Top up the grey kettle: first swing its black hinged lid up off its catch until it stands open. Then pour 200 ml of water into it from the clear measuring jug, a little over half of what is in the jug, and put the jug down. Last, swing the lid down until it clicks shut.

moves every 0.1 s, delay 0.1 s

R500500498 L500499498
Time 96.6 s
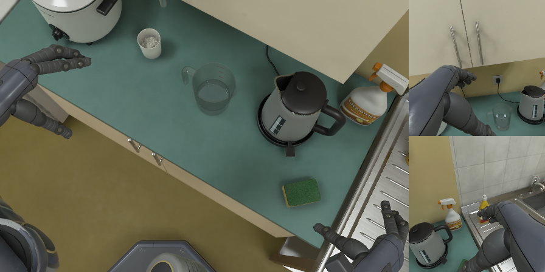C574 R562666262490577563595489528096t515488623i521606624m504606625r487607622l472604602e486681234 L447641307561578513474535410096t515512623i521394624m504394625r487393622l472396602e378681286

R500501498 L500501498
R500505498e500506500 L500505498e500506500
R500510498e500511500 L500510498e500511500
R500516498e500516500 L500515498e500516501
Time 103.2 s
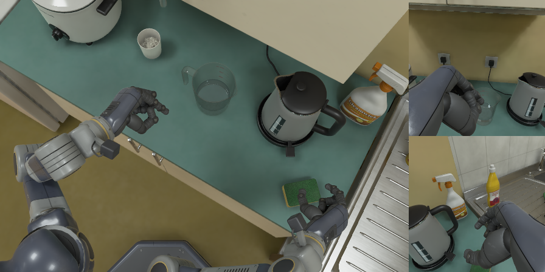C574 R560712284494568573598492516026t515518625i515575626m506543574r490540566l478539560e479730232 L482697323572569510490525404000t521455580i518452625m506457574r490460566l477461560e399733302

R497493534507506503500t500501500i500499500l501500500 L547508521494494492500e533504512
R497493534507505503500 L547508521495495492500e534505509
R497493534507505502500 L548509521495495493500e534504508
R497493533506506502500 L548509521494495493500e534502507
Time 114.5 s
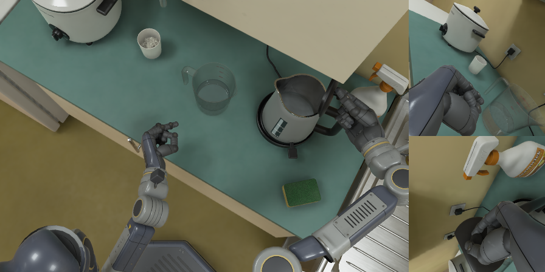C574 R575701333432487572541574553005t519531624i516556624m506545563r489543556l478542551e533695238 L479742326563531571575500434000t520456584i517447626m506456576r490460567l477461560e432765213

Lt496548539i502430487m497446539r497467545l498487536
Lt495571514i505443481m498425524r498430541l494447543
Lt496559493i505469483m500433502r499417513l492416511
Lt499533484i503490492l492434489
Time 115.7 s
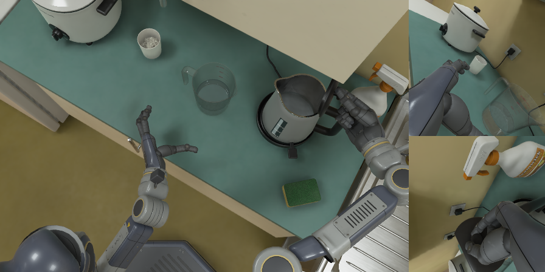C574 R575701333432487572541574552005t518531624i517556625m506545563r489543556l478542551e533695238 L479742326563531571575500434096t515536606i521370607m504370608r487369604l469375583e425768220

Le489503514
Le491503513
Le492503512
Le493502511
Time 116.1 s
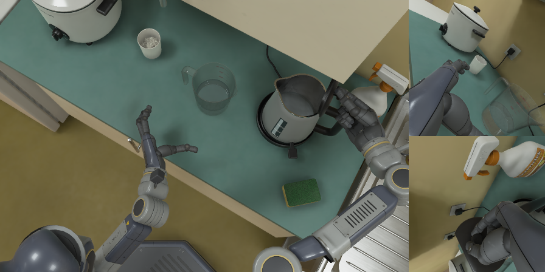C574 R575701333432487572541574552005t518531624i517556625m506545563r489543556l478542551e533695238 L479742326563531571575500434096t515536606i521370607m504370608r487369604l469375583e421769225

Le494501510
Le494501510
hold
Le496501509
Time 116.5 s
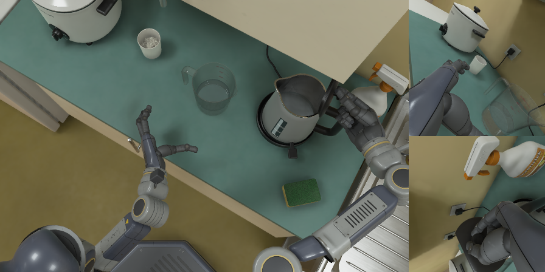C574 R575700333432487572541574553004t517531624i517556625m506545563r489543556l478542551e533695238 L479742326563531571575500434096t515536606i521370607m504370608r487369604l469375583e418769228

hold
Rt496510497i501492497 Lt500497503i500504503m500504503r500503503l501503504e496501509
R500502498t498504499i500497499 L501500501501499499500t500496505i500506505m500506505r500505504l501504505
R500502497t500499500i500501500 L504501502502499499500r500505504l501504505
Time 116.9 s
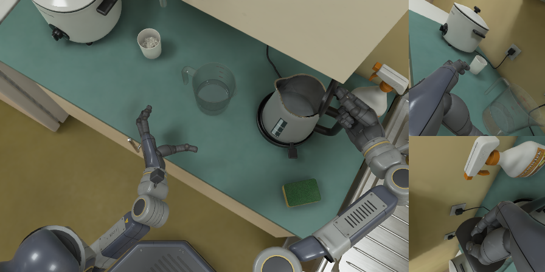C574 R575700333432487572541574553005t517531624i517556625m506545563r489543556l478542551e533695238 L479742326563530571575500434096t515534609i521374610m504373611r488372607l470377586e416770231

R501502497t500498500i500502500 L505503504503498499500t500497503i500503503r500504503
R501501497t500497500i500503500 L508505505503498498500t500500499i500501500r500502502
R501501497t499497500i499504500 L510506507504497497500t500496502i500503502m500502501
R501500497t498489500i499516500m500501503r500498503l500500502 L512507509505496496500t500499501i500501500m501500500
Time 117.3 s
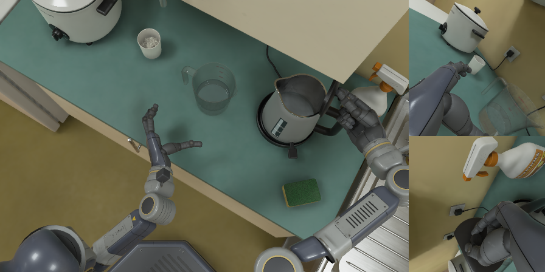C574 R576701333432487572541574552010t518527624i517559625m506545563r489543556l478542551e533695238 L483744329561525575577501437096t515531611i521377613m504376614r488376610l470379589e418770233

R501499497t497485500i498521500m500500505r500498506l501498505 L515509512506496496500t500498501i500502501m500501500
R502499497t498490500i499514500m500499508r500499504l500499503 L517510513506496495500t500502499i500499499m500499500
R503499497t499499500i500504500m500498507r500500502l501498505 L517510514506495495500t500500501i500499500m500501500
R504499496i500499500m500499505r500500502 L517510514506495495500t500496503i500502501m500502501
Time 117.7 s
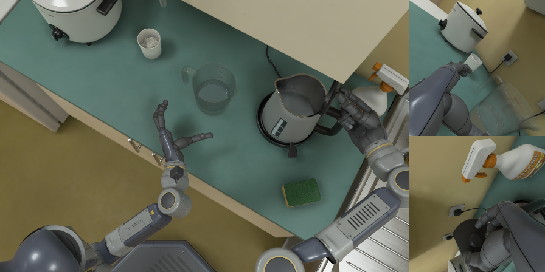C574 R577701332432487572541574552031t515515624i515578625m506544571r490541561l478540556e534695237 L490748336557514581582501442096t515530612i521377613m504376614r488376610l470379589e423772239

R507498491m500500503 L515509514505497496500t500492504i500504502m500503501
R509498487r500500502l500500502 L513507513504498497500t500501499i500499499m500499500
R507498483501499496500r500500502 L511504512502498498500
R503499480502498491500r500500502l500500501 L510503512501499499500i500497499
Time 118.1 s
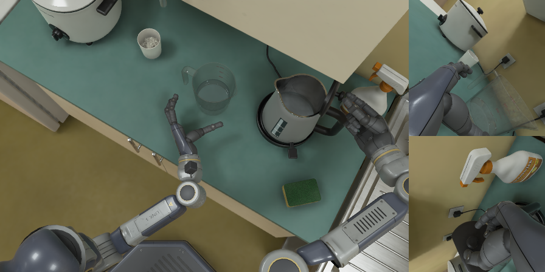C574 R580701327431488572543573553028t515517624i515577625m506544574r490541564l478539559e535695237 L496751342554506584584500446096t515528613i521378613m504377614r488376610l470379589e430772245

R497498481503496486500r500500502 L509503513501499500500
R493498482504496483500e486500506 L508503514
R491498482504496482500 L508502514
R490497482504495482500 L508501512
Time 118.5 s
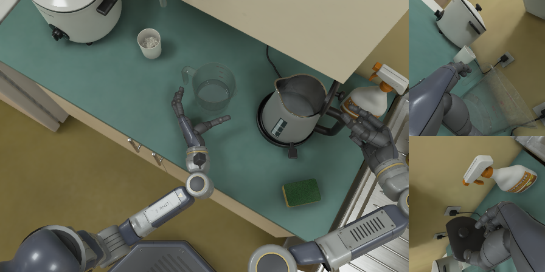C574 R578701319426502568556558559028t515517624i515577625m506544574r490540566l478539559e528696240 L500752349553505585585500447096t515530613i521377613m504376614r488376610l470379589e435771250

R491497482503495482500 L507501510
R491497481504496483500 L505500508
R492497482504495483500 L504500506
R494497483503495482500 L503499506
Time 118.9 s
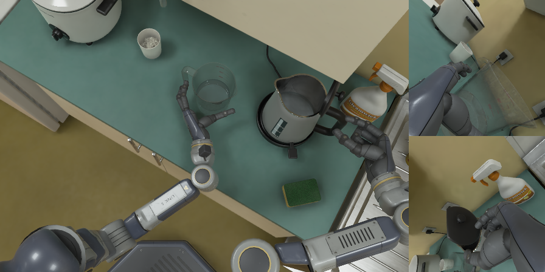C574 R575701311425519563565538566028t515517624i515577625m506544574r490540566l478539559e522698242 L503753353553505584585500447096t515530613i521377613m504376614r488376610l470379589e438770253

R498497485504496482500 L503499505
R501496487504495482500 L503499503
R503496487503495483500
R504496487503496484500
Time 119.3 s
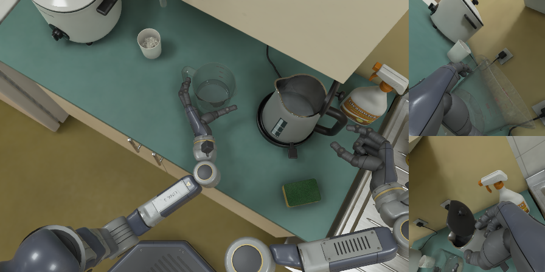C574 R575700305428536559568516572028t515517624i515577625m506544574r490540566l478539559e522700242 L504753355553505585585500447096t515530613i521377613m504376614r488376610l470379589e439770255

R503496490503497486500
R501497492503497489500
R500498494502498493500e502498500 L499500500
R501499496501499496500
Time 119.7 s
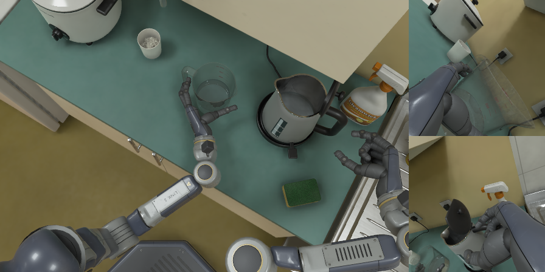C574 R576700302433546558566502575028t515517624i515577625m506544574r490540566l478539559e522701242 L504753355553505584585500447096t515530613i521377613m504376614r488376610l470379589e439770255

R500498498
R499499498500500499500
hold
hold
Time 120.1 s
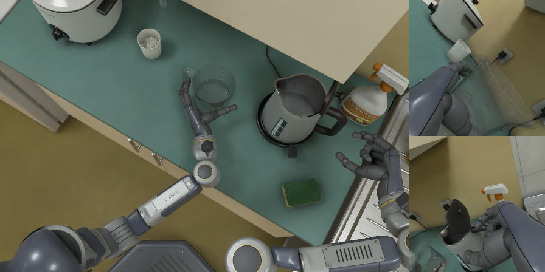C574 R576699302434547558566500575028t515517624i515577625m506544574r490540566l478539559e522701242 L504753355553505584585500447096t515530613i521377613m504376614r488376610l470379589e439770255

hold
hold
R500499498
R499499497
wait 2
